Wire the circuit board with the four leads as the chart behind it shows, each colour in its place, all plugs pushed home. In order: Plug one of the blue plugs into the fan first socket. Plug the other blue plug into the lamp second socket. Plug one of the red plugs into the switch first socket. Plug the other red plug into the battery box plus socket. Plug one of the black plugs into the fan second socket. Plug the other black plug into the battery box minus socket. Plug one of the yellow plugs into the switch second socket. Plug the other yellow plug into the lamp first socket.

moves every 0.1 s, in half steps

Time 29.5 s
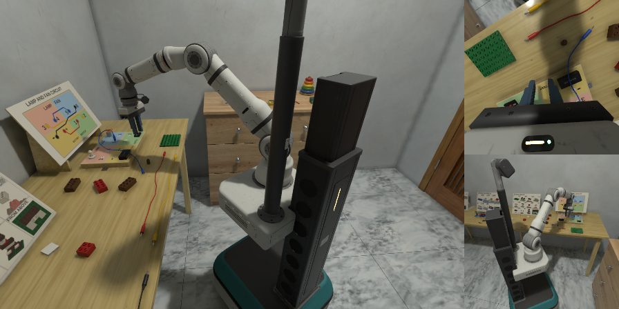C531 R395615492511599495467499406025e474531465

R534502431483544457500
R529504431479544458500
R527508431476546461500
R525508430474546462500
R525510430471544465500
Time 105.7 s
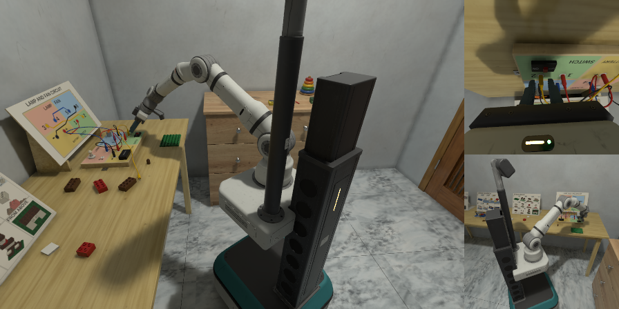C531 R371627529438577486522500403025e474544489

R567440488502508491500
R571442464502518480500
R561454446504524472500
R543468443503524468500
R529478445500526466500
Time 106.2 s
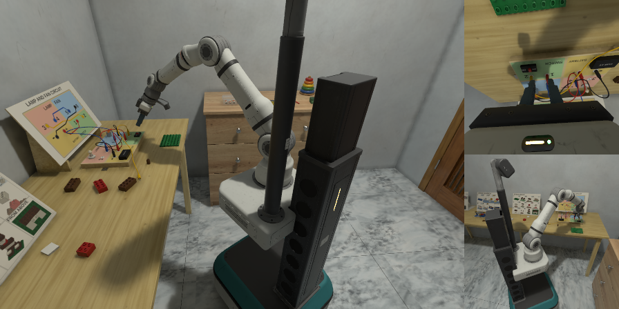C531 R386616520452588496506499400025e484526477

R525484444500526466500
R525482438500530465500
R527484431496532459500
R527486425493536456500
R530488418490538453500
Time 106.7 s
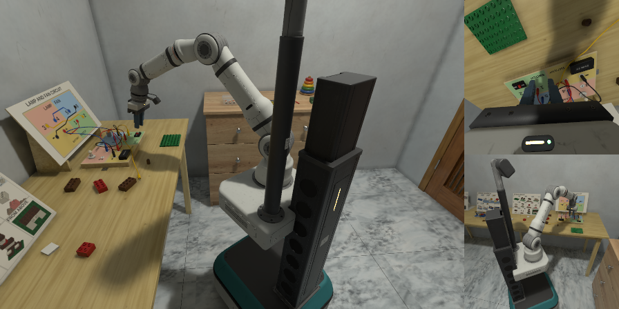C531 R392612503483599503478499403025e483523467

R528492414488540453500
R528496412484540453500
R526500413480540454500
R525504411475540458500
R523508411473540458500
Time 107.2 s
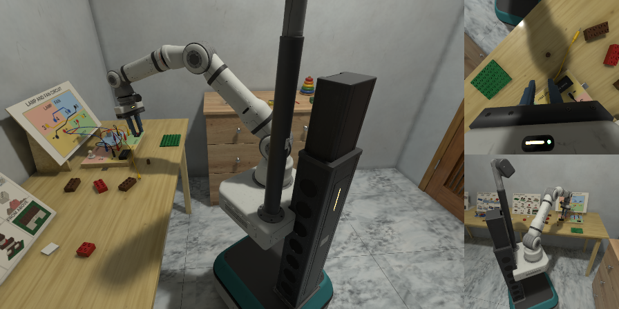C531 R399611482520597487445500416025e473530462

R523510411469540461500
R521514412466540462500
R521518412464540465500
R521522412463540467500
R521528410460542470500
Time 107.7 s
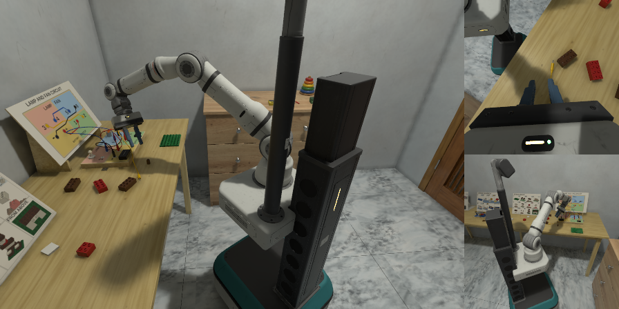C531 R404615460537580452420501440025e467537462

R521536412461538476500
R519548417468530483500
R514552429478518490500
R510550451488510495500
R506542473
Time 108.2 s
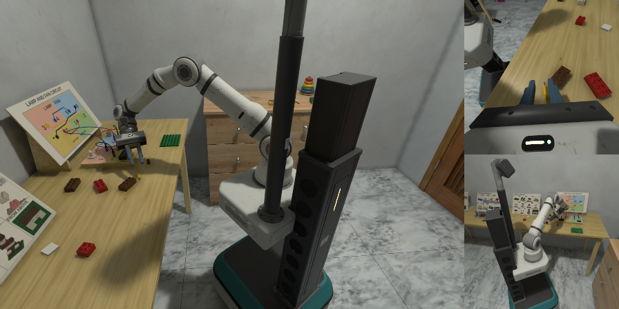C531 R408627443534564431410500456025e464540462

R503532489
R501520496
R499510498
hold
R500502500
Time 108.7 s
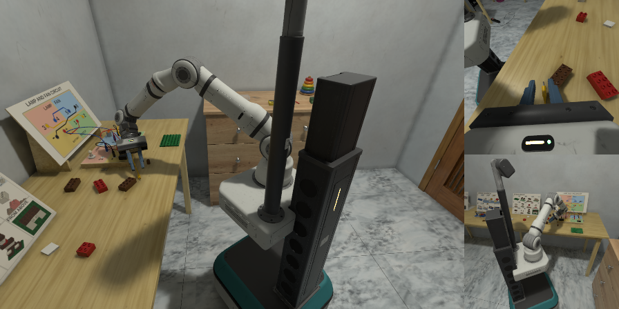C531 R408631442534564431410500456025e463542462

hold
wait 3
R498510501500500500493
R496522501
R494532502
R494534502
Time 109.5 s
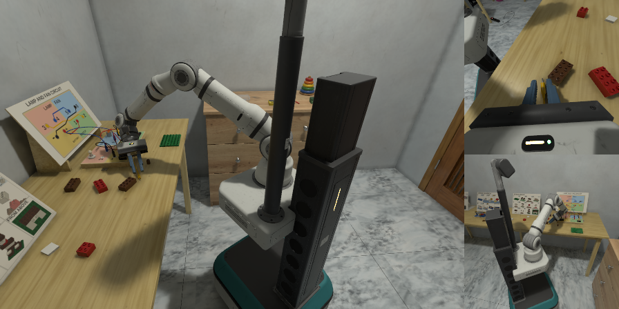C531 R407635443534564431410500456018e461545462

R498530501
R500524500
R500516500
R500512500500500500481
hold
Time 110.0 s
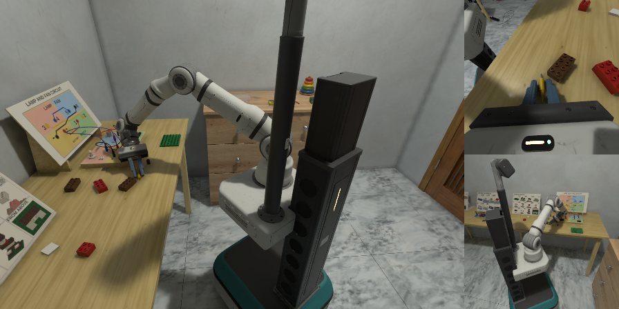C531 R407640443534564431410500456018e459548463

hold
hold
hold
hold
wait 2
R499486498
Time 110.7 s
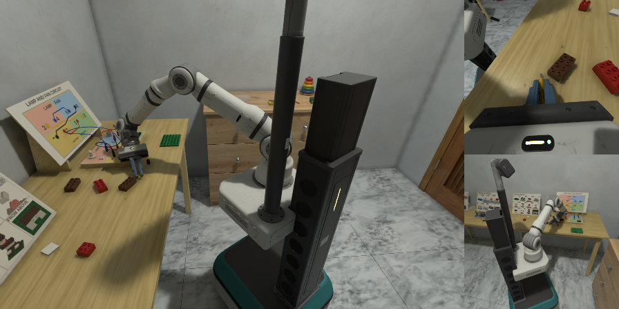C531 R407640443534563431410500456010e459548463

R496466501502500501500
R491438505510498505500
R482422510517494509500
R473422514532490517500
R467434521542488523500
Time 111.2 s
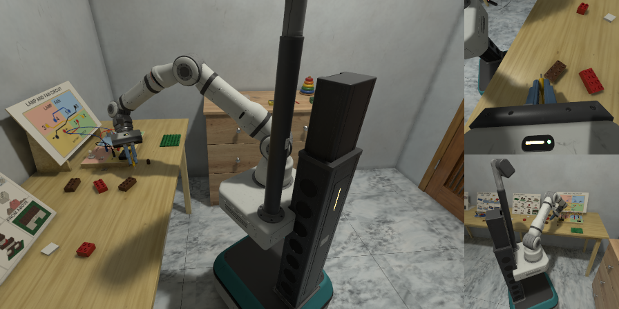C531 R403624445531577444412500452009e464539459

R461446524548488527500
R456458526551486531500
R450470530550486533500
R447478533550486533500
R444488536548488534500
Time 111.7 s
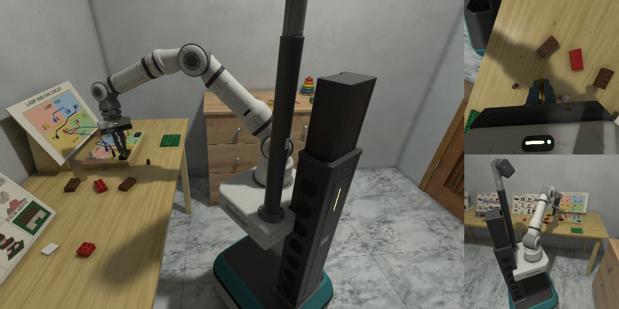C531 R391616453512598484418500442009e471530450

R441494534548488536500
R440498531546486536500
R440502529545486537500
R437504527545486539500
R439504527544488541500
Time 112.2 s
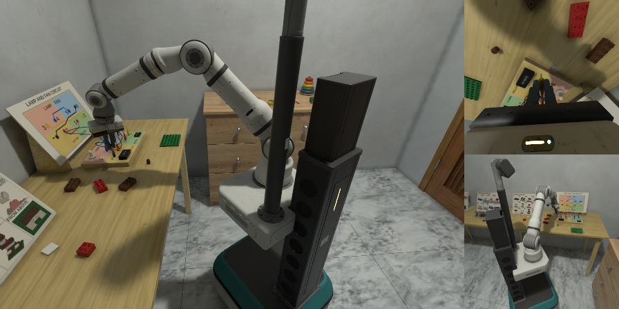C531 R376615461480595523426500433009e474526444

R440506529541488540500
R443510532538488537500
R444518536530490531500
R448526537522492523500
R458534534512496513500
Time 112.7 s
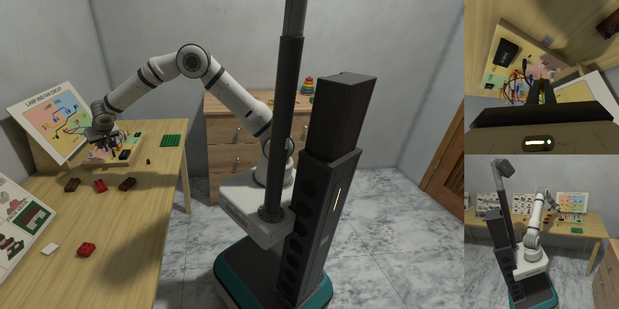C531 R362619469454578543432500427009e471529441

R469540528
R482534518
R493524511
R499512502
R500506500
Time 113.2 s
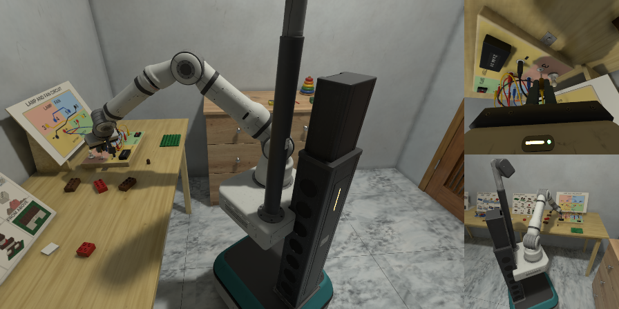C531 R358625472453577544432500427009e466534443

hold
hold
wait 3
R496504507
R493510512
R493512511
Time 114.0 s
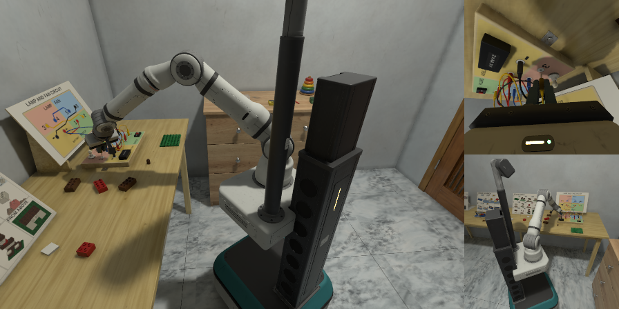C531 R358626473454577544432500427009e465535443

R497510503
R500508500
R502508499
R502510499
R500510500
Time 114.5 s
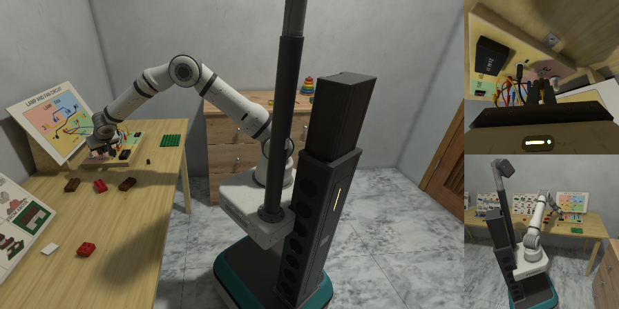C531 R357629474454577544432500427009e464536444

R500512500
R500512500
R501510502500500500500
hold
hold
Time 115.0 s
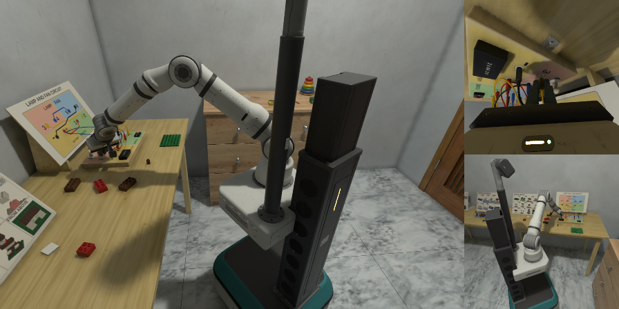C531 R357630473453576544432500427009e464537444

R501512502
R501520502
R501524502
R501526502
R501528502
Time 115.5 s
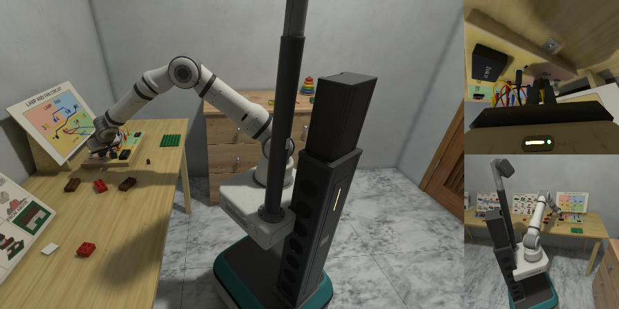C531 R357632473452576544432499427009e463538444

R501528502
hold
R501520502
R501514502
R501508502
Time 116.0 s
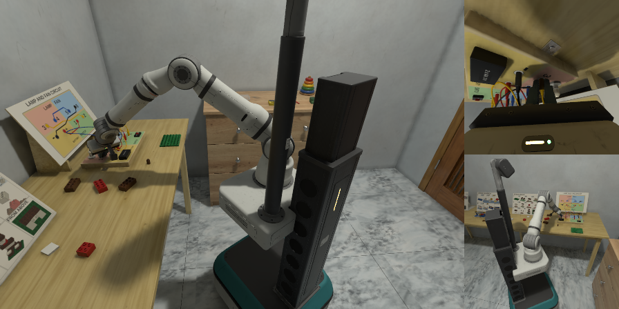C531 R357632473452576544432500427009e463538443

R501502502
R501500502
R501498502
hold
hold
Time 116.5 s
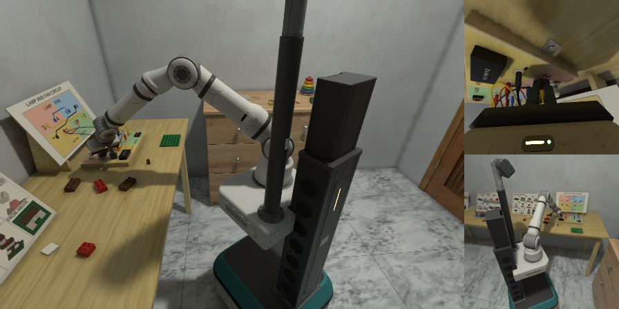C531 R357632474453577544432500427009e463538444

R501498502500500500516
hold
hold
hold
hold
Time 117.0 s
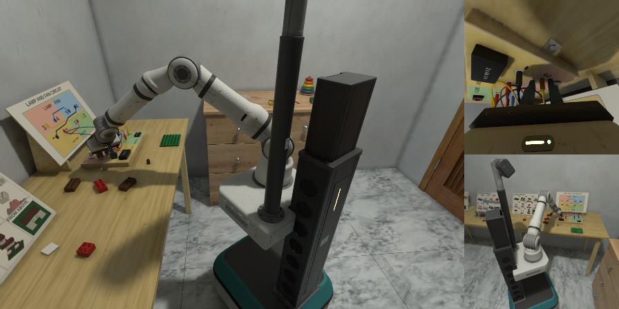C531 R357632474453577543432500427025e463538444

hold
R505494494
R511484488
R523468478
R534454469
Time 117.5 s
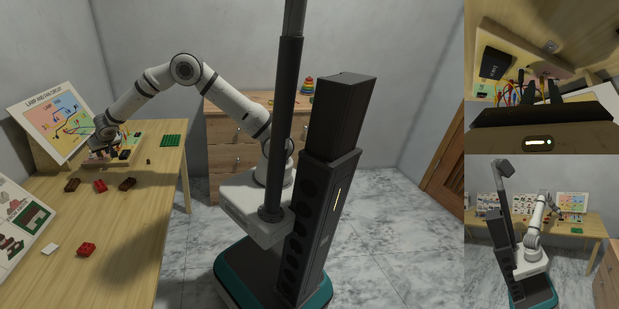C531 R360628471453577544432500427025e465535443

R547442456499500498534
R559436447496500495500
R567438438494500493500
R574442434493500492500
R572450434493500492500
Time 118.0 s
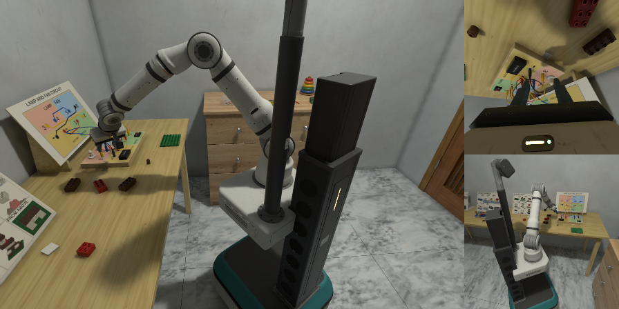C531 R376613456456580541432500427053e480521437

R564460441493500492500
R553472453
R539482463497500497500
R528490475
R516494485
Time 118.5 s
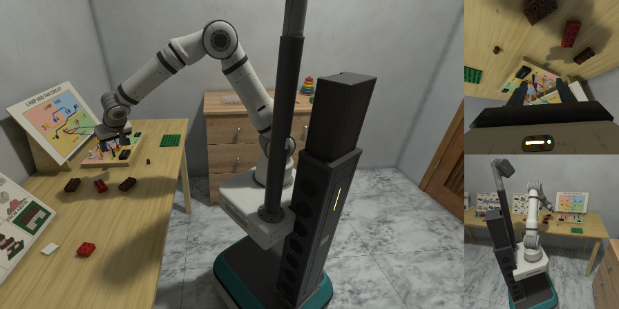C531 R387608446458582538432500427059e491514434

R508496493
hold
hold
hold
hold
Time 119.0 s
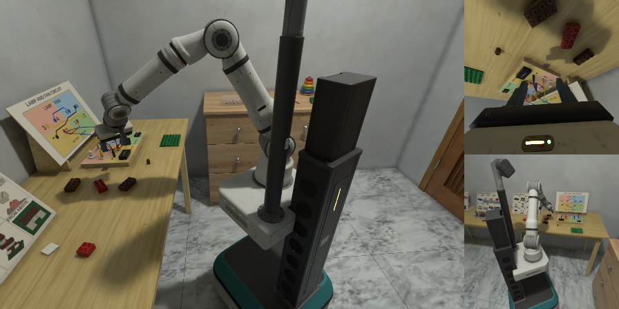C531 R387607446458583538432500427059e492513434

R500500500
hold
hold
hold
hold
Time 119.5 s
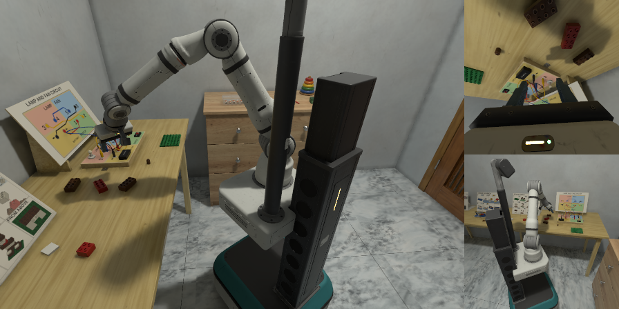C531 R387607446458583538432500427059e492513434

done
